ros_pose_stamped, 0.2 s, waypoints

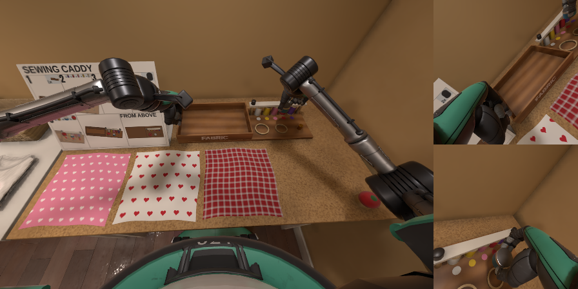R 557 -284 921, 14 0 -99, 62 -78 9, 34, tips 15 22 124, 23 72 125, 6 71 125, -10 43 56, -22 42 51. L 451 107 953, 0 0 -100, -96 26 0, 0, tips 21 -44 80, 17 -48 125, 6 -44 74, -10 -40 66, -22 -39 60. Base. Camera 126 -3 1294, 57 -2 -82, -4 -100 0
right_pose: {position: {x: 0.5570, y: -0.2837, z: 0.9210}, orientation: {x: 0.942, y: 0.330, z: 0.065, w: 0.024}}
right_gripper: {position: 0.0339}
right_thumb: {thumb_x: 0.0152, thumb_y: 0.0224, thumb_z: 0.1244}
right_index: {index_x: 0.0235, index_y: 0.0715, index_z: 0.1250}
right_middle: {middle_x: 0.0064, middle_y: 0.0711, middle_z: 0.1250}
right_ring: {ring_x: -0.0099, ring_y: 0.0428, ring_z: 0.0560}
right_little: {little_x: -0.0218, little_y: 0.0420, little_z: 0.0509}
left_pose: {position: {x: 0.4512, y: 0.1074, z: 0.9527}, orientation: {x: 0.607, y: -0.795, z: -0.001, w: 0.000}}
left_gripper: {position: 0.0000}
left_thumb: {thumb_x: 0.0212, thumb_y: -0.0443, thumb_z: 0.0804}
left_index: {index_x: 0.0173, index_y: -0.0478, index_z: 0.1245}
left_middle: {middle_x: 0.0057, middle_y: -0.0439, middle_z: 0.0743}
left_ring: {ring_x: -0.0100, ring_y: -0.0402, ring_z: 0.0663}
left_little: {little_x: -0.0221, little_y: -0.0389, little_z: 0.0596}
base: {forward: 0.0000, left: 0.0000, turn_left: 0.000}

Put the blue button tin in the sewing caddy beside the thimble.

right_pose: {position: {x: 0.5417, y: -0.2916, z: 0.8991}, orientation: {x: 0.942, y: 0.330, z: 0.063, w: 0.022}}
right_gripper: {position: 0.0193}
right_thumb: {thumb_x: 0.0161, thumb_y: 0.0329, thumb_z: 0.1224}
right_index: {index_x: 0.0232, index_y: 0.0674, index_z: 0.1245}
right_middle: {middle_x: 0.0063, middle_y: 0.0660, middle_z: 0.1237}
right_ring: {ring_x: -0.0102, ring_y: 0.0424, ring_z: 0.0562}
right_little: {little_x: -0.0213, little_y: 0.0414, little_z: 0.0511}
left_pose: {position: {x: 0.4513, y: 0.1074, z: 0.9527}, orientation: {x: 0.607, y: -0.795, z: -0.001, w: 0.000}}
left_thumb: {thumb_x: 0.0212, thumb_y: -0.0437, thumb_z: 0.0801}
left_index: {index_x: 0.0173, index_y: -0.0478, index_z: 0.1241}
left_middle: {middle_x: 0.0057, middle_y: -0.0439, middle_z: 0.0742}
left_ring: {ring_x: -0.0102, ring_y: -0.0399, ring_z: 0.0668}
left_little: {little_x: -0.0224, little_y: -0.0382, little_z: 0.0599}
